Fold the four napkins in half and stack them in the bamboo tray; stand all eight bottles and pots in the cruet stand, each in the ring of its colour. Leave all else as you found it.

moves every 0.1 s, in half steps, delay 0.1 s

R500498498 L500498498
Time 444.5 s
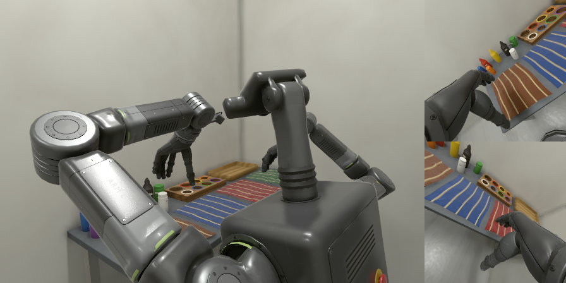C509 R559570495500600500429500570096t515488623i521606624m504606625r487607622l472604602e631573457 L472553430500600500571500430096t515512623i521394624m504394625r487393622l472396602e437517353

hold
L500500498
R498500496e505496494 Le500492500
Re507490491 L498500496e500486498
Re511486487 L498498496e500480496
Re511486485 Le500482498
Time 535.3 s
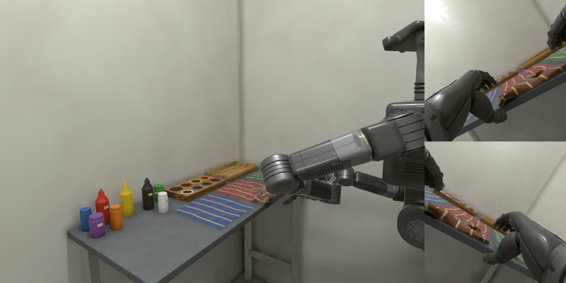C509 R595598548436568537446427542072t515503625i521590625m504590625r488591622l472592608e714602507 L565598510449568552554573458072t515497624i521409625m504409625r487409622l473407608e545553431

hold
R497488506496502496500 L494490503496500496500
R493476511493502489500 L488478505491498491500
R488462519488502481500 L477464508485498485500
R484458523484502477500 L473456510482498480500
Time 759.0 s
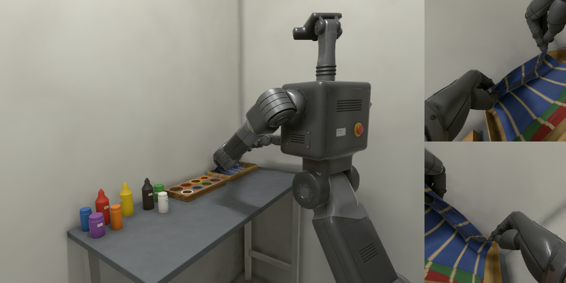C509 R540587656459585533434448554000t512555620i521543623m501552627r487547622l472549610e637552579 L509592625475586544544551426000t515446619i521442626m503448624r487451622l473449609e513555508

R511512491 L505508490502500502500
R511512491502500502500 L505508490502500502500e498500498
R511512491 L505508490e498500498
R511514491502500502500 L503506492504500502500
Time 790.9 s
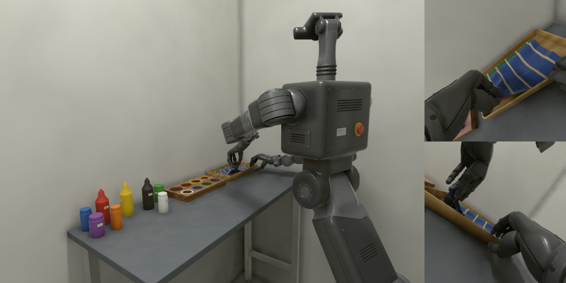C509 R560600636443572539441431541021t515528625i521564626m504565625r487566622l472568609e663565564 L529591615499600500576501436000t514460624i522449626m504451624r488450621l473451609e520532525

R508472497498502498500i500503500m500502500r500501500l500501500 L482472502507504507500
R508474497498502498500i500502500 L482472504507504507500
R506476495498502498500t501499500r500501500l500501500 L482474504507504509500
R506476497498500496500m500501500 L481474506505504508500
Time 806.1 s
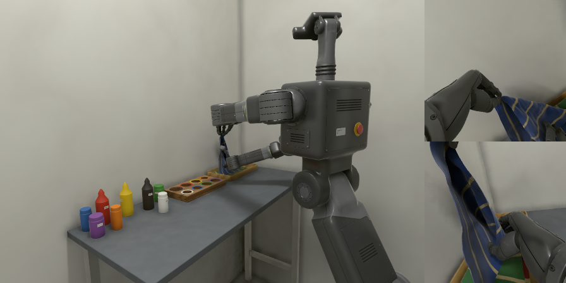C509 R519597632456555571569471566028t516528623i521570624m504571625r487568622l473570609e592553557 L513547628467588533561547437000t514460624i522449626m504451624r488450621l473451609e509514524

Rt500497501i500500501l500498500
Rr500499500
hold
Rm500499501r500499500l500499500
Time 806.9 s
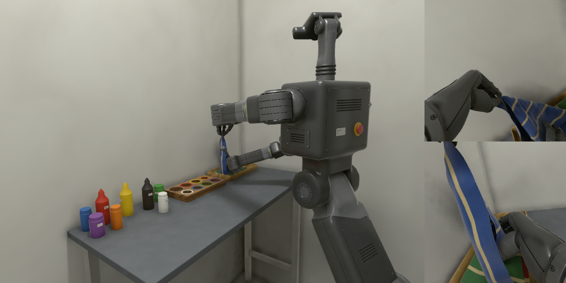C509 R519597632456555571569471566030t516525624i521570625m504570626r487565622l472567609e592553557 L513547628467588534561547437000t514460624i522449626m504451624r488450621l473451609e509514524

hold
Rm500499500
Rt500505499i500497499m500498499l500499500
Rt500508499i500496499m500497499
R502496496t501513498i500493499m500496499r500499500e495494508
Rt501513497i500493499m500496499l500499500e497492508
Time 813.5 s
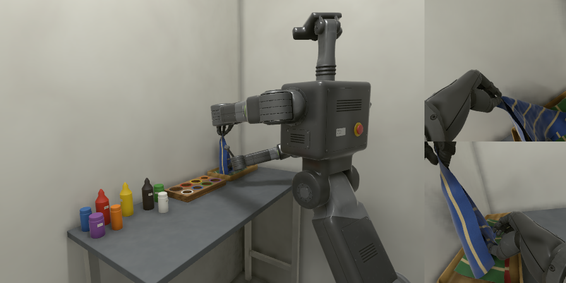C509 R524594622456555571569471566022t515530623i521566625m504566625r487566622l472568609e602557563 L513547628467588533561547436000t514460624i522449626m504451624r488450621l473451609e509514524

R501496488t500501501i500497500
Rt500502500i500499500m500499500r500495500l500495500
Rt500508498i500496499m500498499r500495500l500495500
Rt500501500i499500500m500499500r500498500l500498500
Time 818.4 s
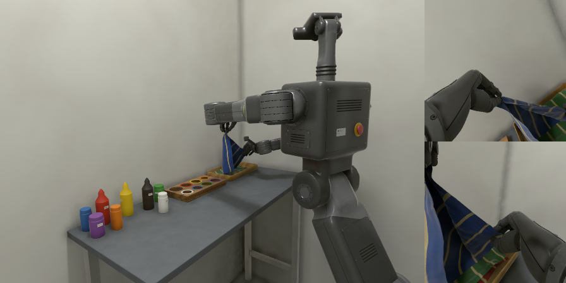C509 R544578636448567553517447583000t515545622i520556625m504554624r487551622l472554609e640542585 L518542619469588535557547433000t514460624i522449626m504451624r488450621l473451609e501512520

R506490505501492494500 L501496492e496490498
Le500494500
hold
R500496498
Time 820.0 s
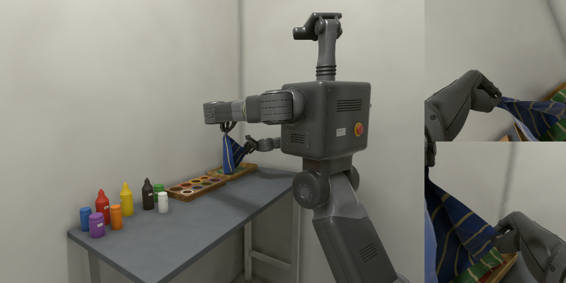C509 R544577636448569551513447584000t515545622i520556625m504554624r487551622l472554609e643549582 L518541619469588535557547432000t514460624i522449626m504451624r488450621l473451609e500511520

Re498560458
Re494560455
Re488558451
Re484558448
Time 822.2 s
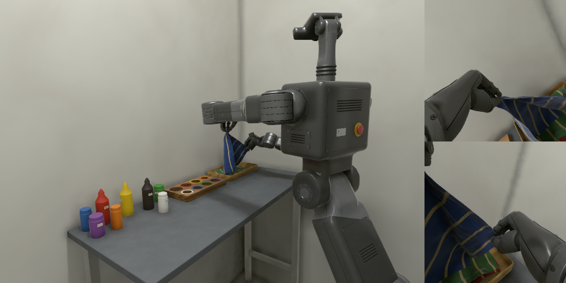C509 R547572640449573546496444583000t514545622i520556625m504554624r487551622l472554609e644568565 L519540617470588536555547431000t514460624i522449626m504451624r488450621l473451609e498511518

R511470509503482486500 L505494488500504500500
R511470511503482486500 L505494488500504500500
R511468511503482486500 L505494488
R511468509503482486500 L505494488500504500500
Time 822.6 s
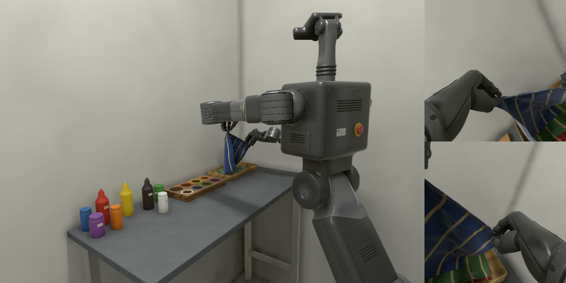C509 R550567643451576542481443580000t514545622i520556625m503554624r487551622l472554609e649561572 L520540615471588537553547429000t514460624i522449626m504451624r488450621l473451609e497511517

R509466509503482486500 L505496486
R507466507503482486500 L505496486500504500500
R507464507503484486500 L505496488500504500500
R507464507503484486500 L505496488500506500500
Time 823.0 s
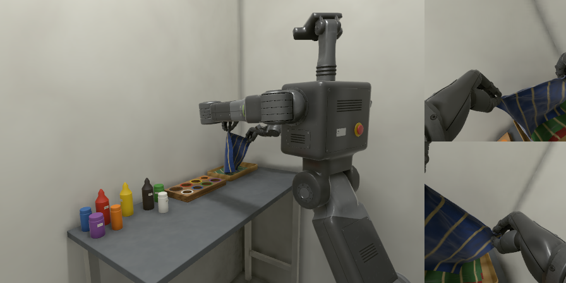C509 R552561644454580538466444576000t514545622i520556625m503554624r487551622l472554609e654553578 L521539613472588537552547428000t514460624i522449626m504451624r488450621l473451609e496511516

R505462506503484486500 L505496488500506500500e489494491
R505462506503484486500 L505496488500506498500e489494491
R504460504503484484500 L507496489502506500500
R504458504503484484500 L507496489502508500500
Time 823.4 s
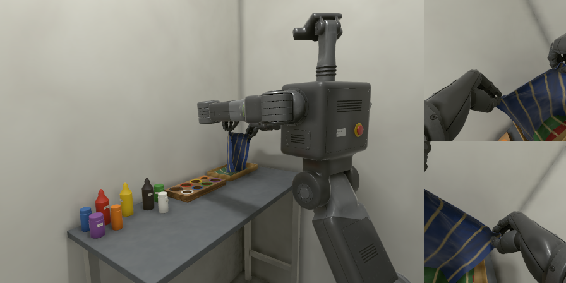C509 R553555646457583535453446570000t514545622i520556625m503554624r487551622l472554609e656544583 L522539612474589538549546426000t514460624i522449626m504451624r488450621l473451609e494510515

R506456505503484484500e504444524 L505498488500508500500
R504458504501484486500e504448520 L505496488500508500500
R502458504503486488500e500454518 L505496488500506500500
R502464502503488488500 L505498490500506500500t503484494
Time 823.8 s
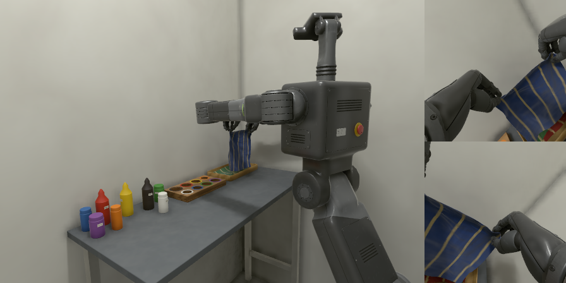C509 R554547647462587532441450564000t514545621i520556625m503554624r487551622l472554609e657535587 L524539610476588540545547424000t514460624i522449626m504451625r488450621l473451609e492510513

R502470500503490490500 L503498492
R502476498501492494500 L503496492
R500488498
hold
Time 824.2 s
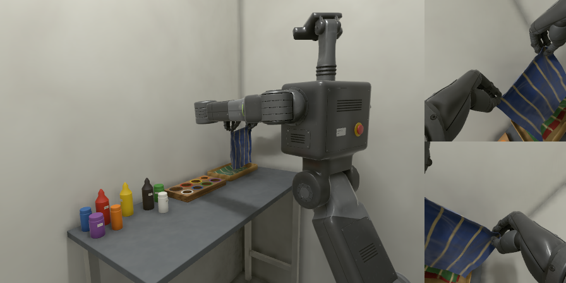C509 R554542648465588531434453559000t514545621i520556625m503554624r487551622l472554609e657530588 L525539610477588541543547423000t514460624i522449626m504451625r488450621l473451609e492510513

hold
hold
Lm501504498
hold
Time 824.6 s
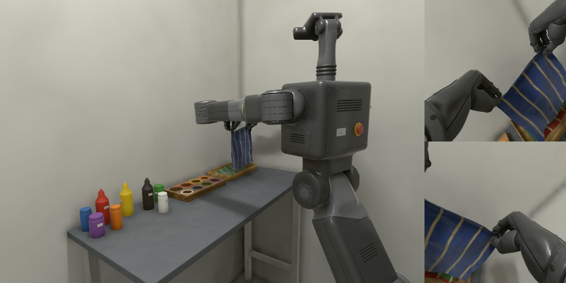C509 R554542648465588531434453559000t514545621i520556625m503554624r487551622l472554609e657531588 L525539610477588541543547423000t513460624i522450626m504451625r488450621l473451609e492510513

hold
hold
hold
hold
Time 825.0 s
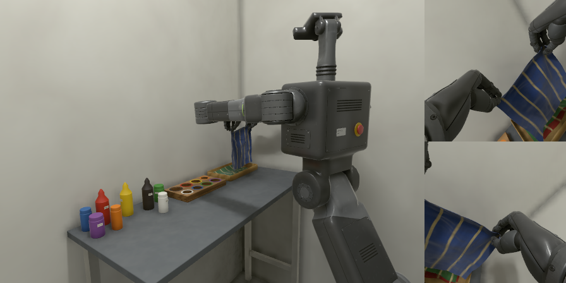C509 R554542648465588531434453559000t514545621i520556625m503554624r487551622l472554609e657531588 L525539609477588540543547423000t513460624i522450626m505450625r488450621l473451609e492510513

hold
L500498498500502500500
hold
L498498496
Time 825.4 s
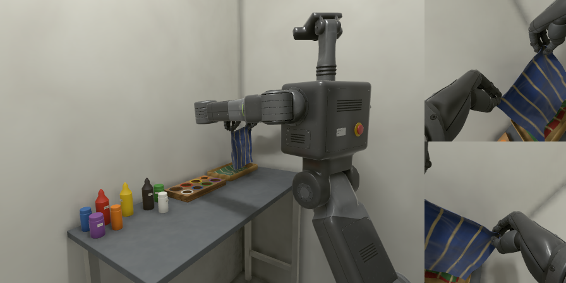C509 R554542648465588531434453559000t514545621i520556625m503554624r487551622l472554609e657531588 L525539610477588541543547423000t513460624i522450626m505450625r488450621l473451609e492510513

hold
hold
hold
hold
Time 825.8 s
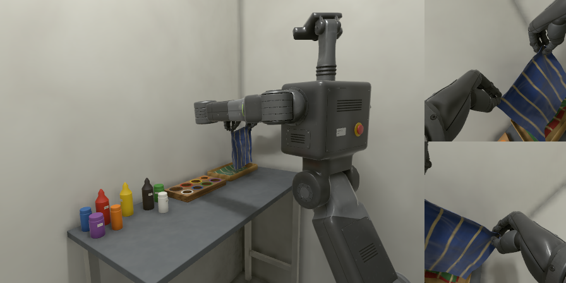C509 R554542648465588531434453559000t514545621i520556625m503554624r487551622l472554609e657531588 L525539609477588541543547423000t513460624i522450626m505450625r488450621l473451609e491510512

hold
hold
hold
hold
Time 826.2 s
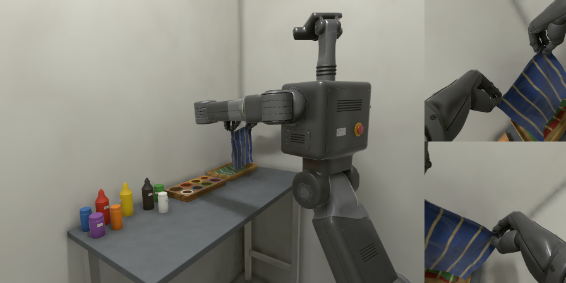C509 R554542648465588531434453559000t514545621i520556625m503554624r487551622l472554609e657531588 L525539610477588541543547423000t513460624i522450626m505450625r488450621l473451609e491510512

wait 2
R498500498 L498498498
R498502500 L496498500
R496506502 L492500501
R496506502 L492500501
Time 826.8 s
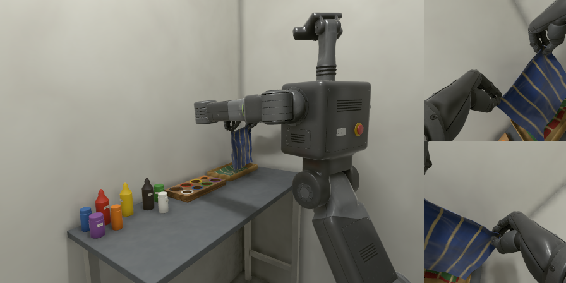C509 R554543648465588531434453559000t514545621i520556625m503554624r487551622l472554609e657531588 L524539610477588541543547422000t513460624i522450626m505450625r488450621l473451609e491510512

R496508500 L490502499
R498508500 L492502499
R500510498 L494502497
R500508498 L498504498
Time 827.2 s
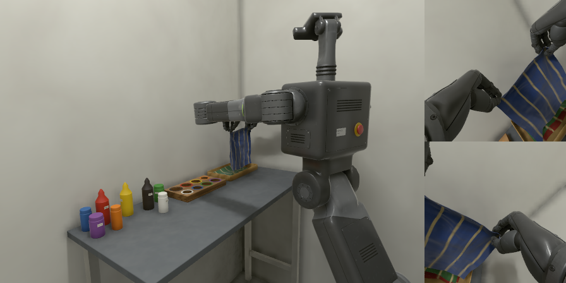C509 R553545649465588531434453559000t514545621i520556625m503554624r487551622l472554609e656532588 L523540611477588541543547423000t513460624i522450626m505450625r488450621l473451609e491511512

R500508498 L500504496
R500508498 L500506496
R500510496 L500506496t504483494
R502508496 L500506496
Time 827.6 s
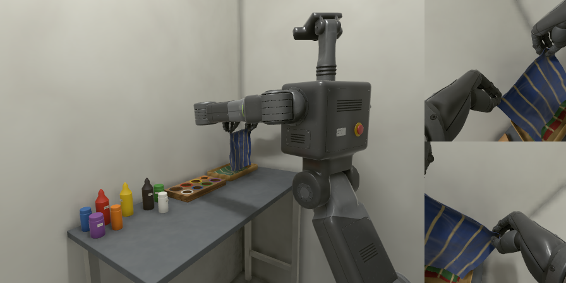C509 R554547649465588531434453559000t514545621i520556625m503554624r487551622l472554609e657533588 L523541611477588541543547423000t513460624i522450626m505450625r488450621l473451609e491512512

R502504496 L501504494
R502502496 L501502494
R500500496
Lm500505498
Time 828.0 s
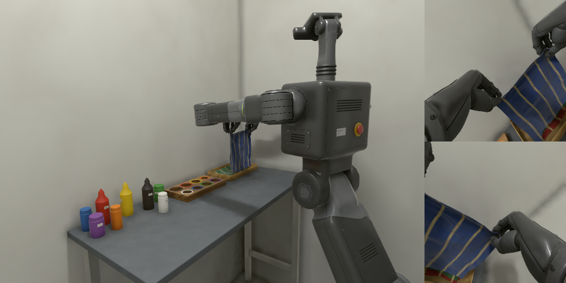C509 R554549649465588531434453559000t514545621i520556625m503554624r487551622l472554609e657533587 L523542610477588541543547423000t513460624i522450626m505450625r488450621l473451609e491512512

hold
hold
Li498512495
Lt504482493
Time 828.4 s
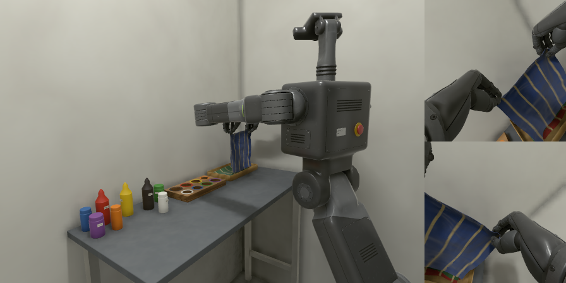C509 R554549649465588531434453559000t514545621i520556625m503554624r487551622l472554609e657533587 L523542610477588541543547423000t513460624i522450626m504451625r488450621l473451609e491512512

hold
hold
hold
hold
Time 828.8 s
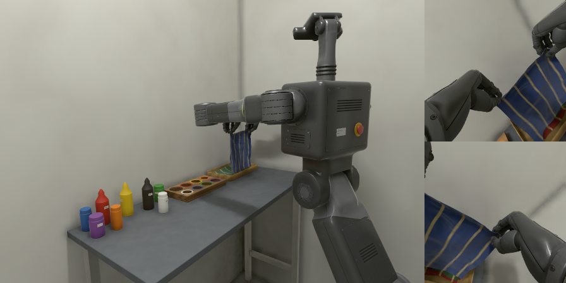C509 R554549649465588531434453559000t514545621i520556625m503554624r487551622l472554609e657533587 L523542610477588541543547423000t513460624i523450626m504451625r488450621l473451609e491512512

hold
hold
hold
hold
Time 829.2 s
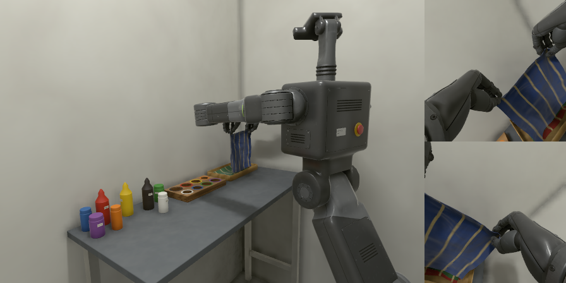C509 R554549649465588531434453559000t514545621i520556625m503554624r487551622l472554609e657533587 L523542610477588541543547423000t513460624i523450626m504451625r488450621l473451609e491512512

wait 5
R498502498 L498504496
R498508498 L496510498
R494514501 L494516499
R490518505 L490516503
R485518507 L485516507
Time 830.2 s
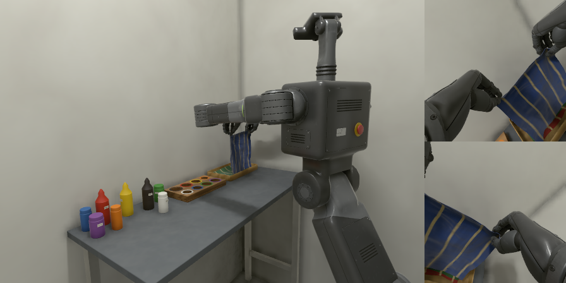C509 R553551649465588531434453559000t514545621i520556625m503554624r487551622l472554609e656535587 L523545611477588541543547423000t513460624i523450626m504451625r488450621l473451609e491514512

R483516509 L483516509
R483514511 L483514509
R483512511 L483514509e500500500
R483512513 L483512509
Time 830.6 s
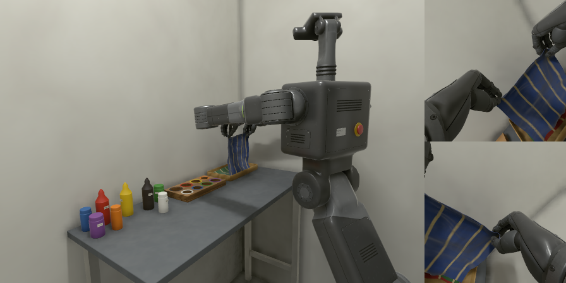C509 R550555652465588531434453559000t514545621i520556625m503554624r487551622l472554609e652536587 L520549613477589540543547422000t513460624i523450626m504451625r488450621l473451609e491516512

R483512513 L483512509
R481514510 L483514509
R483514511 L483516509
R483514511 L483514509
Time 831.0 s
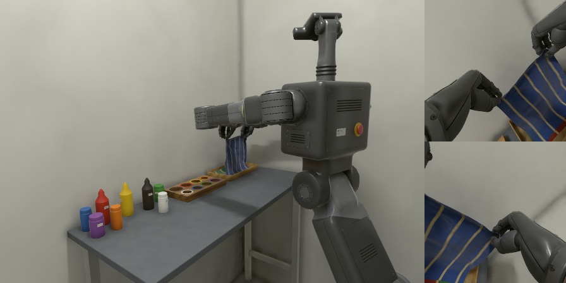C509 R547558654465588531434453559000t514545621i520556625m503554624r487551622l472554609e647537588 L517551615477589540543547422000t513460624i523450626m504451625r488450621l473451609e491517512

R485514511 L483514507
R483514509 L485516507
R485516509 L485518507
R485518509 L485518507
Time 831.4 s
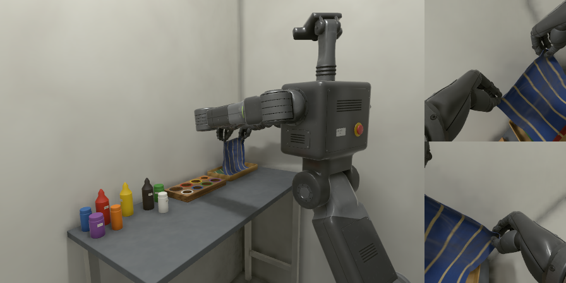C509 R543561657465588531434453559000t514545621i520556625m503554624r487551622l472554609e643537588 L514555618477588541543547422000t513460624i523450626m504451625r488450621l473451609e492518512

R485518509 L483516509
R485516509 L483516509
R485516509 L485518507
R485518509 L485518507
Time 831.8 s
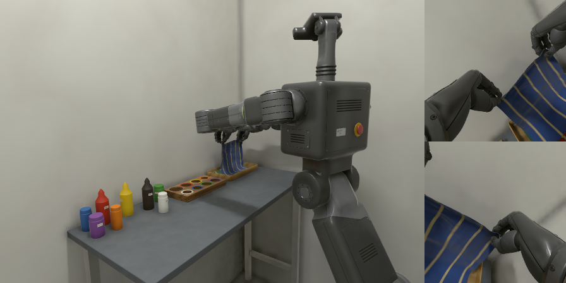C509 R540565659465588531434453559000t514545621i520556625m503554624r487551622l472554609e639538587 L511558620477588541543547422000t513460624i523450626m504451625r488450621l473451609e493521512

R485518509 L485518507
R485518509 L485518507
R487518509 L485518507
R487518509 L485518507e507502507
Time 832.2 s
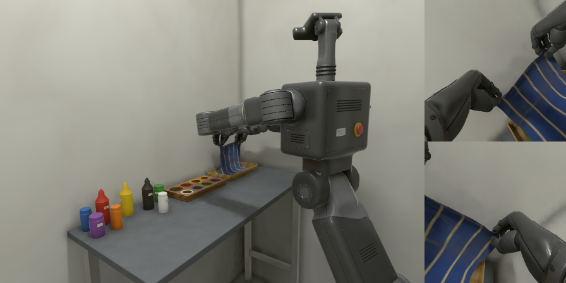C509 R537570662465588531434453559000t514545621i520556625m503554624r487551622l472554609e634538587 L508563622477588540543547422000t513460624i523450626m504451625r488450621l473451609e494523512

R487516509 L485518507
R485518507 L485518507
R487518507 L485520507
R490516505 L486518505
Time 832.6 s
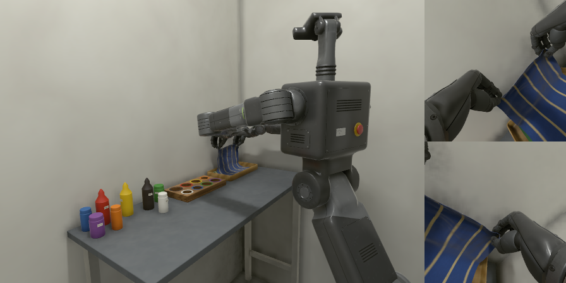C509 R535573664465588531434453559000t514545621i520556625m503554624r487551622l472554609e629538586 L506567624477588541543547422000t513460624i523450626m504451625r488450621l473451609e495524513

R492514505 L488514505
R494510503 L492510503
R496506502 L494506501
R498502500
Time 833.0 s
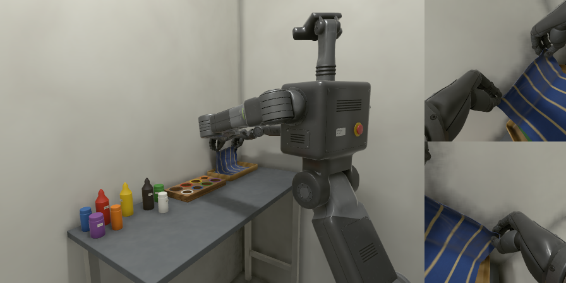C509 R533576665465588531434453559000t514545621i520556625m503554624r487551622l472554609e626538586 L503570626477588541543547422000t513460624i523450626m504451625r488450621l473451609e496525514

hold
hold
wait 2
R500502496 L498504496
R500508496 L500510496
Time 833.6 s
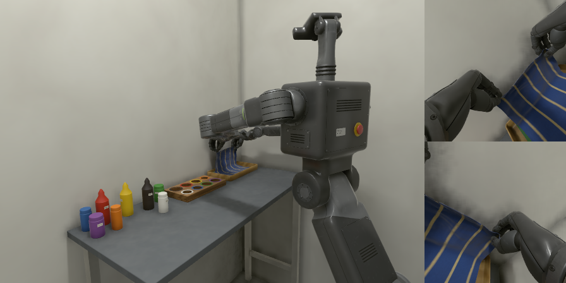C509 R533577665465588531434453559000t514545621i520556625m503554624r487551622l472554609e625538586 L503571626477588541543547423000t513460624i523450626m504451625r488450621l473451609e496525514

R500518498 L500518496
R502522498 L502522496
R502524498 L502524496
R502522498 L502524496
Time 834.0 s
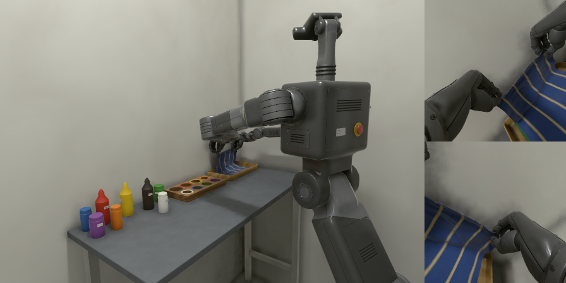C509 R533581666465588531434453559000t514545621i520556625m503554624r487551622l472554609e623539585 L504574626477588541543547422000t513460624i523450626m504451625r488450621l473451609e497528514

R502520496500500498500 L503524494
R505520494498500496500 L505522494502498500500
R506518495496500496500 L507520493
R507516493496500496500 L511522489504500502500
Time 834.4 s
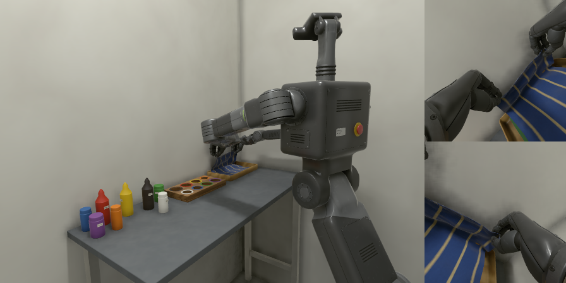C509 R533586666466589530434455560000t514545621i520556625m503554624r487551622l472554609e621539584 L505580625477588541543547423000t513460624i523450626m504451625r488450621l473451609e499531514

R509514493496500496500 L513520487e504512498
R511514491496500496500 L515520485e504510498
R513512489496500496500 L515518485502500500500e504512498
R513512487496500496500 L515520483504500502500e504516496
